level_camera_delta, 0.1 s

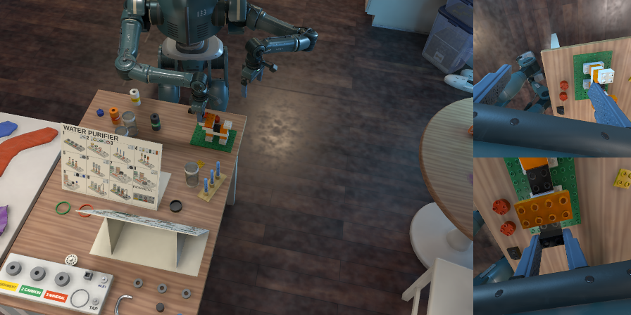R -101 1434 1252, 0 100 0, -23 0 -97, 31. L 114 1325 1335, 0 100 0, -55 0 -83, 110. Base. Camera 1567, 3 81 59, 100 -4 0

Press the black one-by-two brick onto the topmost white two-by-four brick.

R501503501500500500469 B500500500
